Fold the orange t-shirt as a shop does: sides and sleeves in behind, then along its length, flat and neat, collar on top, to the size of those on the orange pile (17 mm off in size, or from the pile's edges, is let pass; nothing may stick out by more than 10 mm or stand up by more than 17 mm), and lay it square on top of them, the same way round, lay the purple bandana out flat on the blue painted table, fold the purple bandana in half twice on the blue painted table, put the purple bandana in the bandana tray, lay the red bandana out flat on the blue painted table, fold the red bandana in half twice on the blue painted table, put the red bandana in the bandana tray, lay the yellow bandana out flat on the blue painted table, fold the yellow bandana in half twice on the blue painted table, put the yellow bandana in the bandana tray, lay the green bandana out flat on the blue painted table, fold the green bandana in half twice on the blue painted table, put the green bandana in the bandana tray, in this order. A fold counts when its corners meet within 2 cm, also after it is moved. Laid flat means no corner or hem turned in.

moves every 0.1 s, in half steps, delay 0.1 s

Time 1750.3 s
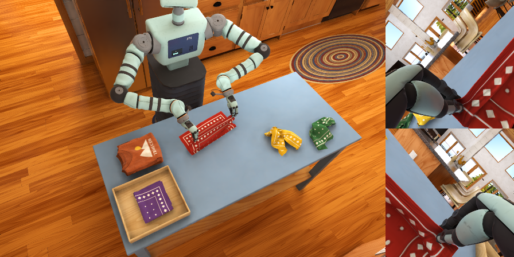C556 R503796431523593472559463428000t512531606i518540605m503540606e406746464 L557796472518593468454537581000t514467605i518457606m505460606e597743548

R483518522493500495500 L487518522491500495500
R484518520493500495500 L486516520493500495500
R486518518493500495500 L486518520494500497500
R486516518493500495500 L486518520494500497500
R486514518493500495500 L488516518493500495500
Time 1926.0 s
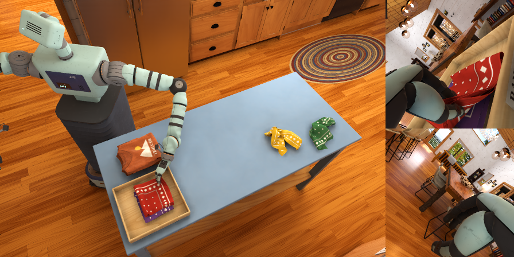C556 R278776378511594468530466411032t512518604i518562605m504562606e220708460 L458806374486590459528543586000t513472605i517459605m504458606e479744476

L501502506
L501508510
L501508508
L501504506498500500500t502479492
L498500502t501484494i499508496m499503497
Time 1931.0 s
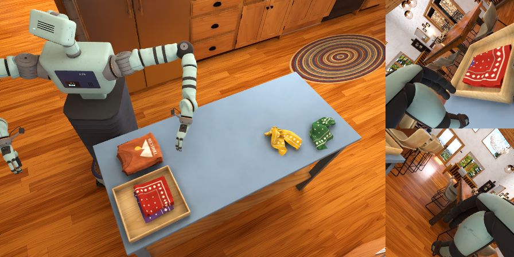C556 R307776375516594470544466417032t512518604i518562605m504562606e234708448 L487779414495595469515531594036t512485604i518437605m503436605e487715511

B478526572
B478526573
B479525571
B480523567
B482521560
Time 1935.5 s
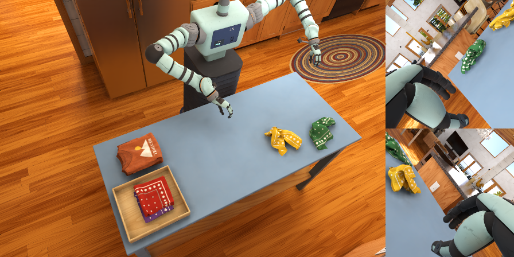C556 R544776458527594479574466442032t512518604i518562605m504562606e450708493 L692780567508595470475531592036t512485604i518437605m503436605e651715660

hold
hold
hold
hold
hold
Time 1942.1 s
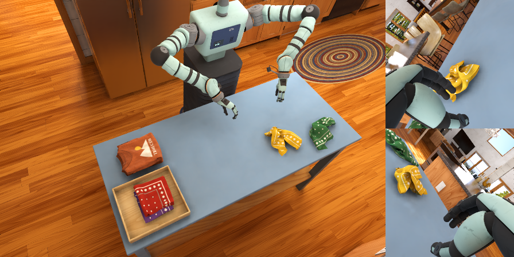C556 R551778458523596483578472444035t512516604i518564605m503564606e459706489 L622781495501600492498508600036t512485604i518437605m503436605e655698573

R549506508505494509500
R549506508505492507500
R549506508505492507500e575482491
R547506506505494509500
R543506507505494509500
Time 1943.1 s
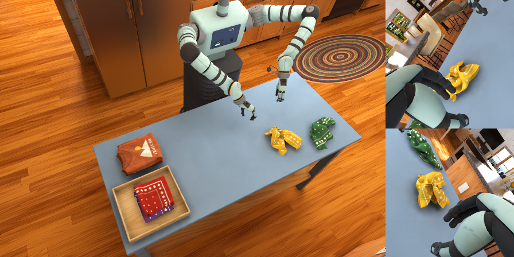C556 R575783461508600495587490451035t512516604i518564605m503564606e494697486 L622781495500600492498508600036t512485604i518437605m503436605e655698573

hold
R500498502
hold
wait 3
R496498502
R494498503
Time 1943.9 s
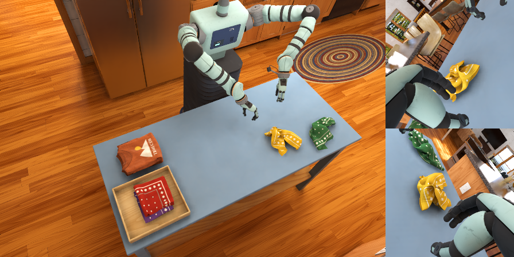C556 R577784461508600495587491452035t512516604i518564605m503564606e496696486 L622781495500600492498508600036t512485604i518437605m503436605e655698573

hold
hold
R498498502
hold
L500498496498500502500t500495500i500505500m500505500
L501500488499498504500t501494500i500503500m500502500
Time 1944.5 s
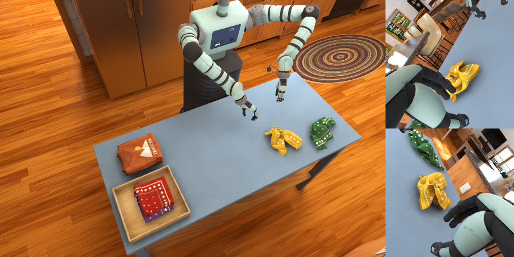C556 R577784461508600495587491452035t512516604i518564605m503564606e496697486 L622781495500600491498509600036t512485604i518437605m503437605e655698573

L505502477499498506500t500497500i500502500
L508506465497500510500t500497500i500501500m500501500
L510510452496498517500t501492498i500506499m500504499
L511510442496498519500t500498500i500501500m500501500
L512514438495498521500t500493498i500505499m500503499
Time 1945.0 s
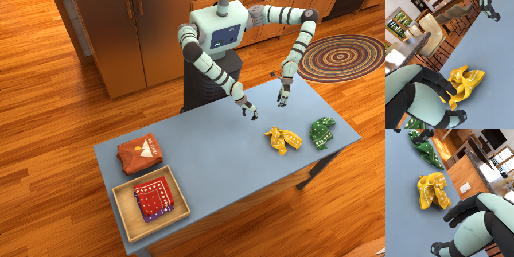C556 R577784461508600495587491452035t512516604i518564605m503564606e496697486 L624784485490599490495510599023t513477604i518442605m503441605e654701569

L512516438495496521500t499504501i500498501m500500501
L510516438495496521500
L509516442495496521500t500505501e433498430
L506514451494498517500e438510439
L502512464494498515500
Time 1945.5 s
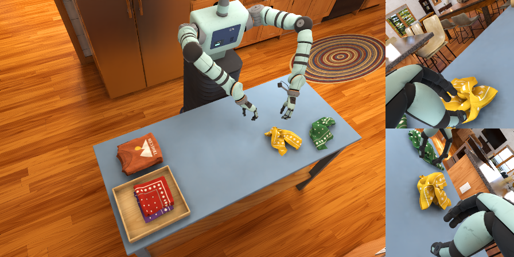C556 R577784461508600495587491452035t512516604i518564605m503564606e496697486 L626789467470594485491512599026t512479604i518441606m503441606e643703554

L501514476496498515500
L498516486498498512500e496538486
L495518493498498512500e505540495
L495520495498498512500
L495520495497498510500
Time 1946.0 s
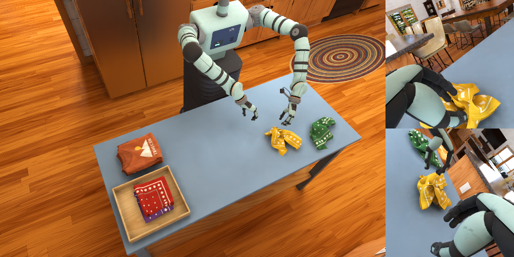C556 R577784461508600495587491452035t512516604i518564605m503564606e496697486 L625794461458589482488514598026t513480604i518441606m503441606e639711549

L495520495497498508500
L496516497499498506500e503536496
L496508499499500504500
L498502502499500504500
L498500502
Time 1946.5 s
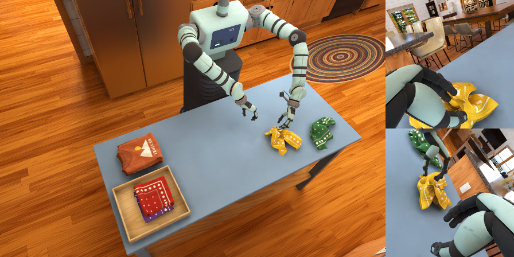C556 R577784461508600495587491452035t512516604i518564605m503564606e496697486 L624799459452586481486514598026t513480604i518441606m503441606e640719548

hold
hold
hold
L499498504498494498500t500499500i500501499m500501499
L495502509496486497500
L489506511496480497500i500501500
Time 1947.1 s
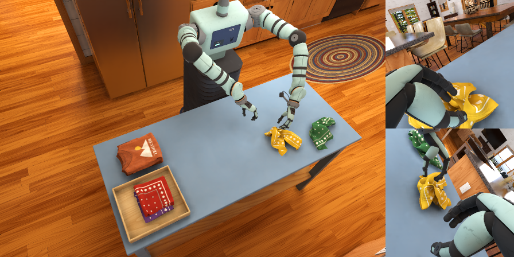C556 R576784461508600495587491452035t512516604i518564605m503564606e496697486 L624799459453586479484515598026t513480604i518441606m503441606e641720549

L486506514496478497500e563608569
L494502515493474495500e543630571
L501498512491470493500e517618556
L501500508491472493500e498586534
L495504505491478495500e490558515
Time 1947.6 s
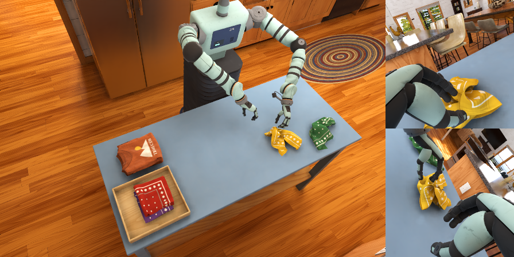C556 R577784461508600495587491452035t512516604i518564605m503564606e496697486 L623801462463587466463520591024t513479604i518442606m503442605e653746565

L492504501494488499500
L494508499
L494510497
L494508497
L494506497
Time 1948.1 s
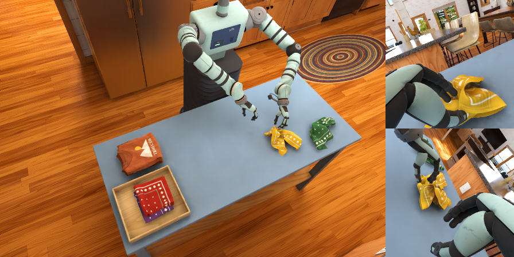C556 R577784461508600495587491452035t512516604i518564605m503564606e496697486 L623804462469586459454524586024t513479604i518442606m503442605e651755567

L496504497500498500500
hold
hold
L496496502
L492498503501500496500
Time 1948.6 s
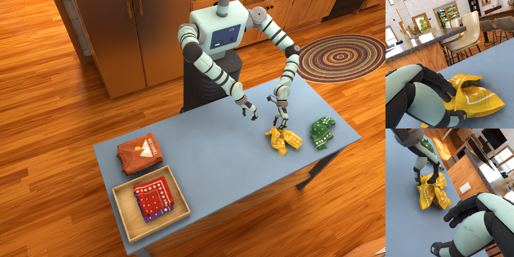C556 R577784461508600495587491452035t512516604i518564605m503564606e496697486 L622806461469586459454524585024t513479604i518442606m503442605e650756567

L491498505503500492500
L489498505505502489500
L488498503505502489500t500498500i500503500m500502501
L490498503505500489500t500497499i500503499m501500500
L490498503507498489500t501491498i499507498m500502499
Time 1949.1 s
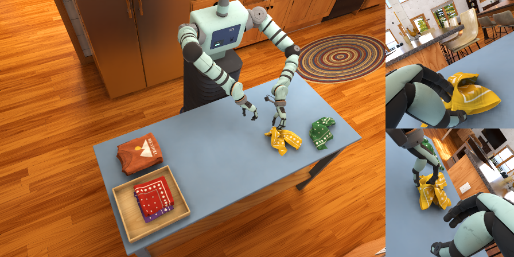C556 R577784461508600495587491452035t512516604i518564605m503564606e496697486 L620806461475589462456525586024t513479604i518443606m503442605e649756565

L492498503507498489500t500499500i500502500m500501500
L494498501503500492500t500496499i500504499m500503499
L494498501501500496500t499503501i500499501m500501501
L494500503m500499500
Lt500496499i500503499m500501500
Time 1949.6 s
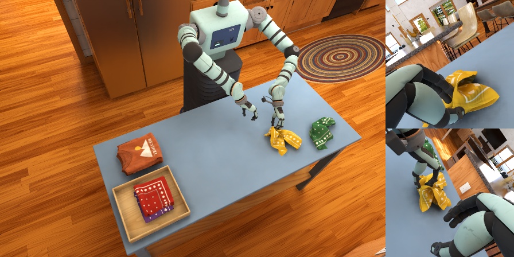C556 R577784461508600495587491452035t512516604i518564605m503564606e496697486 L619807461483592465457525587015t513474603i518448604m503445605e648755563

L496498500t500500501i500501500m500502500
Lt500497500i500504500m500504500
L500496498t500498501m500504500
Lt500496500i500503500m500504500
L500498500i500504500m500504500
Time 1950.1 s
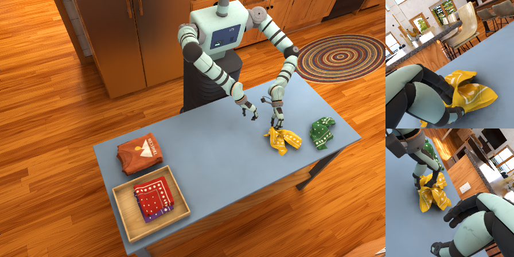C556 R577784461508600495587491452035t512516604i518564605m503564606e496697486 L618807461483592465457525587011t513473604i518450605m503448605e647756562

Lt500496500i500504500m500504500
Lt500496500i500504500m500504500
L498496502t500496500i500505500m500505500
Lt500496500i500505500m500505500
Lt500496500i500505499m500505500
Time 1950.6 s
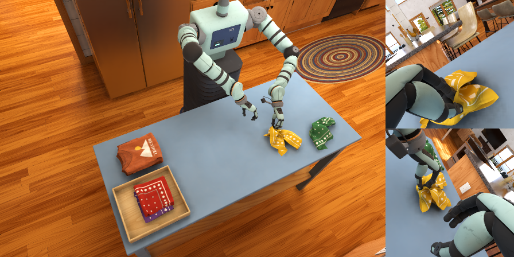C556 R577784461508600495587491452035t512516604i518564605m503564606e496697486 L618807461483592465457525587002t513468604i518455605m503453605e647756562

Lt500495500i500506498m500505500
Lt500494500m500505500
Lt500493499m500505500
Lt501492498i499504499m500502499
Lt501485495i498509497m501504498
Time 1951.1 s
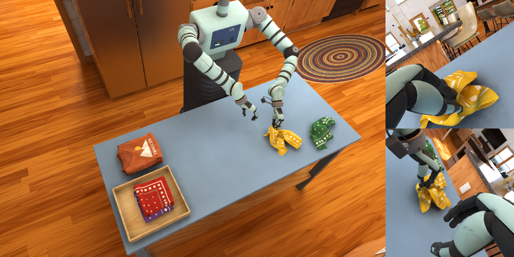C556 R577784461508600495587491452035t512516604i518564605m503564606e496697486 L618807461483592465457525587000t512466606i518457606m503460606e647756562

Lt502479491i498513494m501505496
Lt503479491i498514494
hold
Lt503481492
Lt502481492m500504498
